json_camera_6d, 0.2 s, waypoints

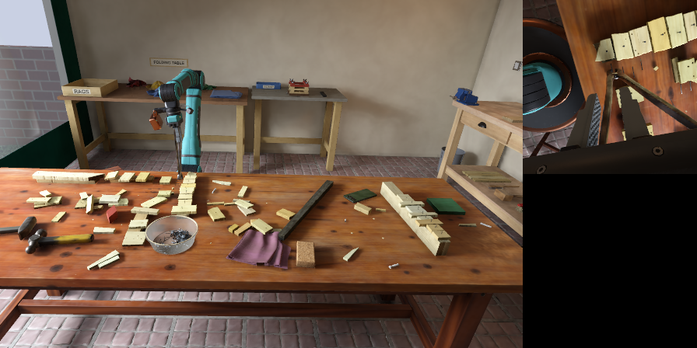R -403 -173 1613, 11 93 35, 2 35 -94, 24. Base. Camera 1543, 4 -90 -44
{"arm": {"position": [-0.403, -0.173, 1.613], "rotation": [0.993, -0.114, -0.016, 0.024, 0.346, -0.938], "gripper": 0.024}, "base": [0.000, 0.000, 0.000]}

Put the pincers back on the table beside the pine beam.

{"arm": {"position": [-0.402, -0.173, 1.614], "rotation": [0.994, -0.112, -0.016, 0.023, 0.343, -0.939], "gripper": 0.022}, "base": [0.000, 0.000, 0.000]}
